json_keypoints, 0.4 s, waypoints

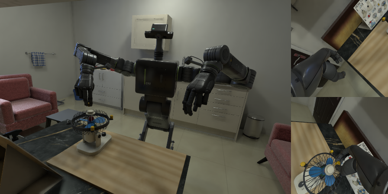R 504 -211 1023, 0 0 -100, 89 46 0, 6, tips 14 36 124, 25 56 125, 7 58 125, -10 43 56, -22 41 51. L 539 258 1082, 0 -1 -100, -91 42 0, 36, tips 15 -21 125, 23 -72 125, 6 -72 126, -10 -40 66, -21 -39 59. Base. Camera 1086 239 1267, -92 -27 -28, -30 95 6
{"right": {"points": [504.8, -210.9, 1142.8, 492.5, -216.7, 1022.9, 516.0, -204.7, 1022.8], "thumb": [14.3, 35.8, 123.9], "index": [24.7, 56.2, 125.3], "middle": [6.6, 58.1, 124.5], "ring": [-10.0, 42.8, 56.0], "little": [-21.8, 41.4, 51.0]}, "left": {"points": [539.2, 259.1, 1201.6, 513.4, 270.1, 1081.6, 564.3, 246.6, 1081.6], "thumb": [14.7, -21.3, 124.6], "index": [23.3, -72.3, 125.3], "middle": [6.5, -72.4, 125.6], "ring": [-9.8, -40.5, 65.8], "little": [-21.0, -39.5, 59.1]}, "base": [0.0, 0.0, 0.000]}

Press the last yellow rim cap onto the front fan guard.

{"right": {"points": [543.0, -272.5, 1106.6, 533.7, -277.2, 986.6, 551.5, -268.1, 986.5], "thumb": [17.0, 47.5, 120.0], "index": [22.6, 48.3, 122.4], "middle": [6.3, 53.1, 122.5], "ring": [-10.2, 43.1, 55.8], "little": [-21.3, 41.2, 51.4]}, "left": {"points": [539.3, 259.2, 1201.6, 513.6, 270.3, 1081.7, 564.3, 246.9, 1081.6], "thumb": [14.8, -21.2, 124.7], "index": [23.3, -72.2, 125.3], "ring": [-9.8, -40.5, 65.5], "little": [-20.7, -39.4, 59.1]}, "base": [0.0, -0.1, 0.000]}
